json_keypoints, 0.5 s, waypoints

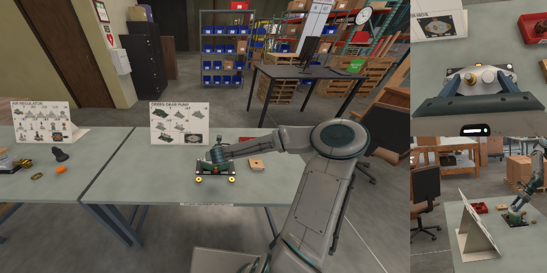R 565 155 89, 68 5 -73, 8 -100 0, 84. Camera 10 159 650, 80 8 -60, 10 -99 0
{"arm": {"points": [483.9, 148.2, 176.9, 560.8, 206.4, 88.7, 569.5, 103.1, 89.0]}}

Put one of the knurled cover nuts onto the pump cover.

{"arm": {"points": [474.6, 156.5, 230.0, 532.4, 215.3, 128.6, 549.9, 113.2, 132.3]}}
